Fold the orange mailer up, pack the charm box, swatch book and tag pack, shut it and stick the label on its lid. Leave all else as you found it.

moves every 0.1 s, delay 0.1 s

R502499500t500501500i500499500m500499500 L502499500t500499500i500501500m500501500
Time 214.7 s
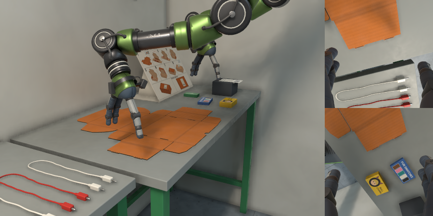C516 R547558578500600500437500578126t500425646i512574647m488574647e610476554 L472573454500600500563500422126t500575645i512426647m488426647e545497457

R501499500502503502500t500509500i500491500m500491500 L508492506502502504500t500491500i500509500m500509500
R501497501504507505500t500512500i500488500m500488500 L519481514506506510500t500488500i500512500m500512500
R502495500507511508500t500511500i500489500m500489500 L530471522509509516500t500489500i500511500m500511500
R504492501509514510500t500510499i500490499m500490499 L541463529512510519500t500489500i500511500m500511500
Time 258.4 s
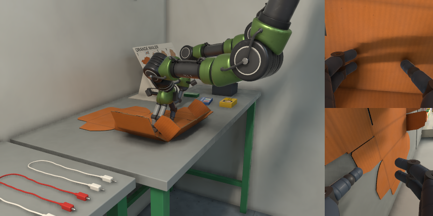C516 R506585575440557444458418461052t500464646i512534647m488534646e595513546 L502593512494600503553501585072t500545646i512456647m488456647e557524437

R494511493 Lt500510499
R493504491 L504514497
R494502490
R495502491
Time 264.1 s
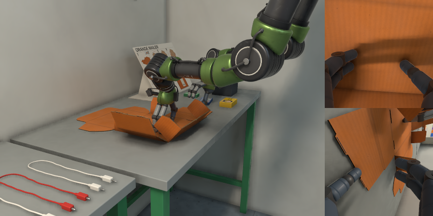C516 R536587577438554443461416462056t500461645i512534647m488534646e616524536 L502593512493600503553501585073t500544645i512457646m488451645e558524437

R500486496492499508500t500504500
R499484494493500506500t500507500
R495481490496501503500t500508500
R492479485499502500500t500509500
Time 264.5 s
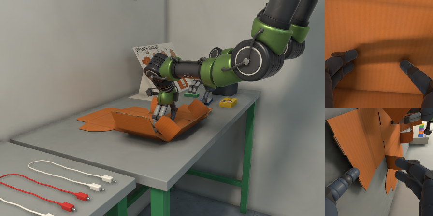C516 R536582577435545439468411468057t500459646i512534647m488534646e616524537 L502593512493600503553501585073t500543645i512457646m488451645e558524437

R488478479502503497500t500509500
R484479475504504494500
R481482470506505492500
R481487471507504491500
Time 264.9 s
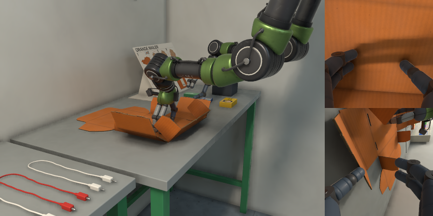C516 R533574572435551444462414466048t500469645i512534647m488534646e618525533 L502593512493600503553501585073t500544645i512457646m488451645e558524437

R494497493506501492500t500498501
R509508518504499493500t500496501
R519524532502496496500t500495501
R520536532501494498500t500495500
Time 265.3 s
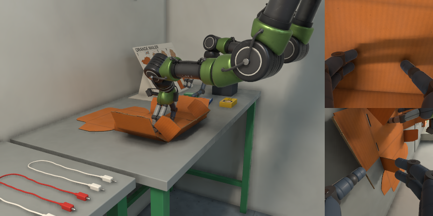C516 R532574571439561449454421461048t500469646i512534647m488534647e617526530 L502593512493600504553501585073t500545645i512457646m488452645e558524437

R511539517t500496500
R501532500501497500500t500498500
R491515484
R485497474
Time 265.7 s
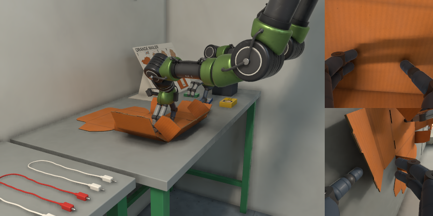C516 R535586576442561446456421458052t500464646i512534647m488534647e615524535 L502593512493600503553501585073t500544645i512457646m488452645e558524437

R482479470500502500500
R481468469500504500500
R479461467500506500500
R478460464500508500500
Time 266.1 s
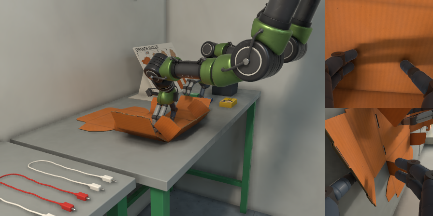C516 R530579567441562448454421459053t500464646i512534647m488534647e616525530 L502593512493600503553501585073t500544645i512457646m488452645e558524437

R474462459499508500500
R472468454499507500500t500502499
R469477451499505500500
R470487451499503501500t500502499
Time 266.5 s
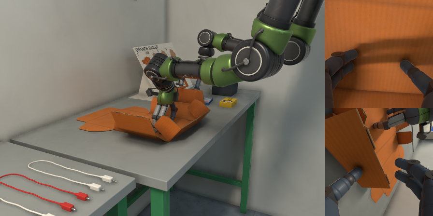C516 R521567554437562454450422462053t500464645i512534647m488534647e618527525 L502593512493600503553501585073t500544645i512457646m488451645e558524437

R478495465t500501500
R489499483
R504499509t500498501
R516496529499501500500
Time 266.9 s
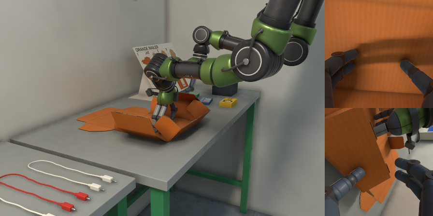C516 R515564543436562455450421464049t500468644i512534647m488534647e617527522 L502593512493600503553501585073t500544645i512457646m488452645e558524437

R524492541499503500500t500496501
R527488545500504500500
R527482544500505500500t500498501
R525479540500505500500
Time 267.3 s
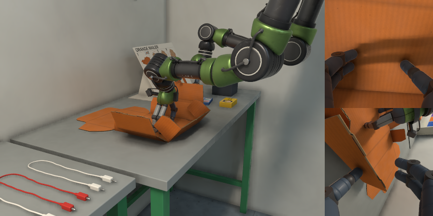C516 R522561556434562456449421466053t500464645i512534647m488534647e618527524 L502593512493600503553501585073t500544645i512457646m488452645e558524437

R517483528500504500500t500501500
hold
hold
R500499501
